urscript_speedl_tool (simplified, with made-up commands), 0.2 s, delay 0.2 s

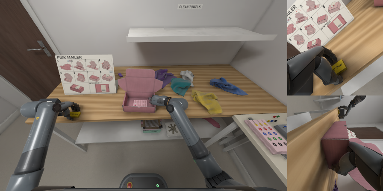R 78 535 473, -9 64 77, -98 -17 3, 5, tips 14 36 122, 24 57 123, 6 59 124, -14 43 57. L -467 548 362, 0 100 0, -3 0 -100, 56, tips 17 -10 123, 27 -83 125, 6 -83 124, -16 -84 121. Base. Head 0 46. Camera 563, 0 72 70, 100 0 0

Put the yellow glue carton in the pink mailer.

right: speedl(in_tool([0.000, 0.000, 0.000, 0.00, 0.00, 0.00]), a=5)
right: rq_move(255)
right: set_thumb([0.000, 0.000, 0.000])
right: set_index([0.000, 0.000, 0.000])
right: set_middle([0.000, 0.000, 0.000])
right: set_ring([0.000, 0.000, 0.000])
left: speedl(in_tool([0.000, 0.000, -0.024, 0.00, 0.00, 0.00]), a=5)
left: rq_move(134)
left: set_thumb([0.000, -0.005, 0.000])
left: set_index([0.000, 0.007, 0.000])
left: set_middle([0.000, 0.007, 0.000])
left: set_ring([0.001, 0.011, 0.000])
set_base([0.000, 0.000, 0.00])
set_head([0.00, 0.00])
